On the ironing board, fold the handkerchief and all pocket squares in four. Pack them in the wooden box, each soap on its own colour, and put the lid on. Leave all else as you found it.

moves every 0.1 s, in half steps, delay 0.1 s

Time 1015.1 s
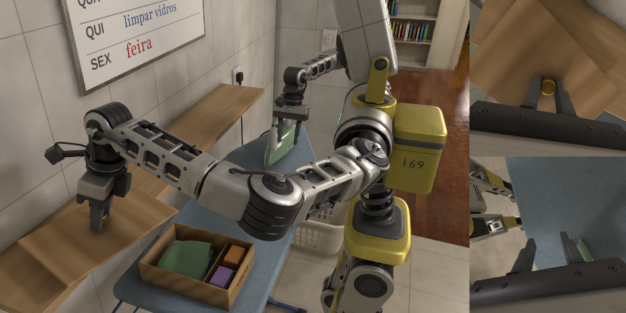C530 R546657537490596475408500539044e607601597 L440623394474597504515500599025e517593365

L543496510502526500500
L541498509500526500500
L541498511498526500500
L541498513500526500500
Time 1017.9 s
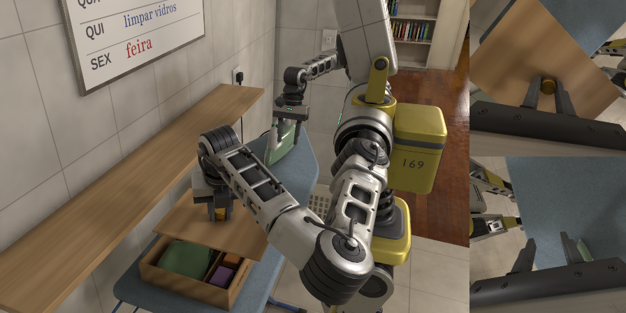C530 R546657537490596475408500539044e607601597 L495641418496597526599500514025e539607349

L493550519
L489548521
L483544520
L479542519
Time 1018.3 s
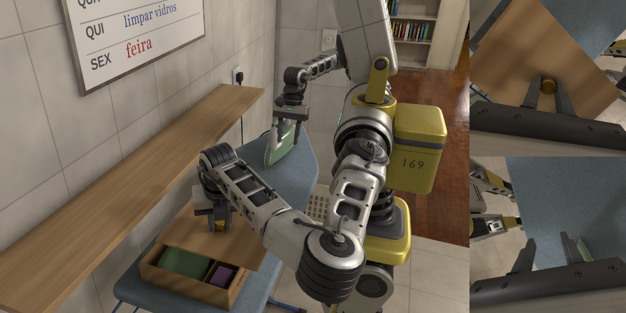C530 R547657537490596475408500539044e607601597 L494652423497597526599500514025e537607350

Re500500498 L473538521e470488516
L467534520
L463530521
L465534520
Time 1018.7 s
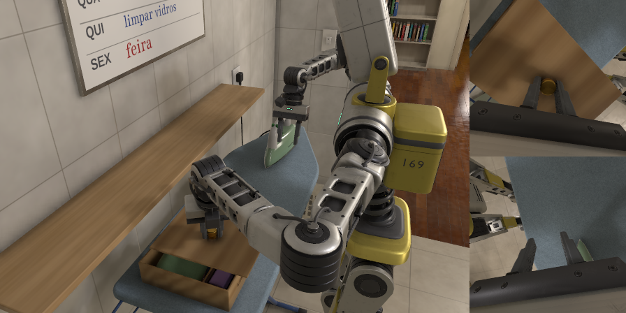C530 R546657537490596475408500539044e607601597 L488661427497597526599500514025e530605353

L467534518
L474534513
L481526510
L487518504
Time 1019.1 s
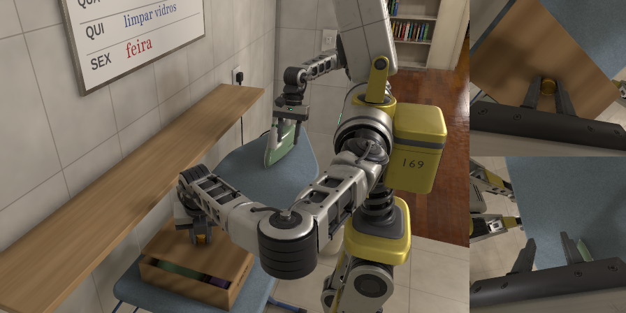C530 R546657537490596475408500539044e607601597 L481669431497597526599500514025e522604358

L494508501
hold
hold
hold
hold
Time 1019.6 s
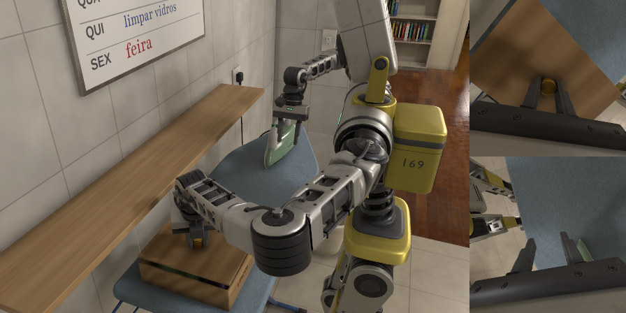C530 R546657537490596475408500539044e607601597 L479672432497597526599500514025e521604359

hold
L502496502
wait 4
L500500500
L498502500
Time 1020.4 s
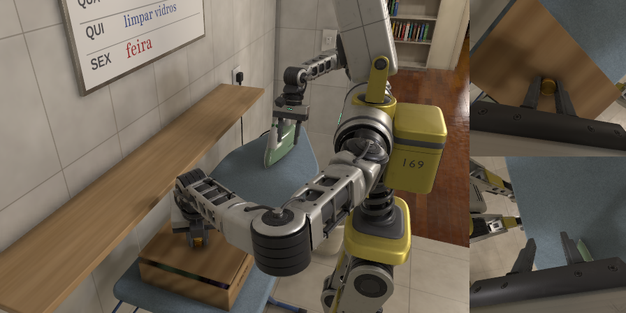C530 R546657537490596475408500539044e607601597 L479672432497597526599500514025e521604359

L498504502
L498504502
L498506502
L498506502
